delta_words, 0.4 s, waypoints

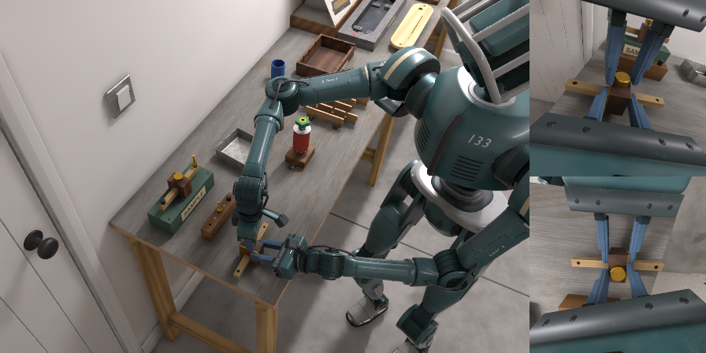R -29 1077 716, 1 100 0, -16 1 -99, 32. L -9 1108 706, -84 34 41, 44 0 90, 35. Base. Camera 1149, 0 75 66, 100 -1 0

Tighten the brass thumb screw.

R right 0 tipnear 1 ccw 54 L down 1 tipaway 0 close 35 B500500500
